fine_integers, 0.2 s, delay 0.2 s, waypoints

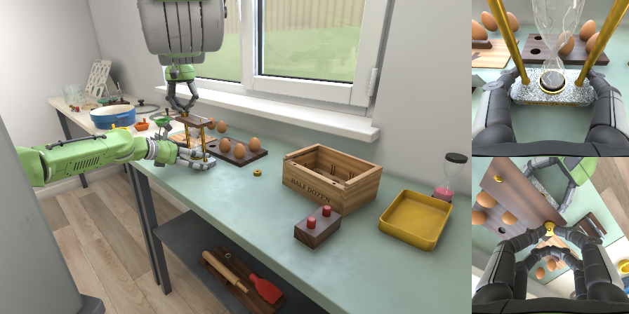R 583 77 179, 0 0 -100, -26 97 0, 9, tips 19 -12 144, 18 13 145, -18 5 143, -18 -5 143. L 532 40 30, 77 -47 -42, -52 -85 0, 102, tips 18 63 149, 18 -55 151, -18 -72 146, -18 79 143. Base. Camera -190 -322 390, 87 25 -43, 26 -96 -4
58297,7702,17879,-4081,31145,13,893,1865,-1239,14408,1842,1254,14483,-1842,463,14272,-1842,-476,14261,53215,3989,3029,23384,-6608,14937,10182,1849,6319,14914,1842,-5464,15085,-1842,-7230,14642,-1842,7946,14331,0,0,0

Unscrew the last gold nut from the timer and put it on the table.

57691,8548,17594,-11670,29183,14,0,1816,1131,13059,1842,-2413,11996,-1842,-2625,11986,-1842,2619,11976,53252,3993,3027,23381,-6663,14911,8711,1849,5852,15006,1842,-3763,15185,-1842,-4721,15236,-1842,4711,15224,1,12,-1
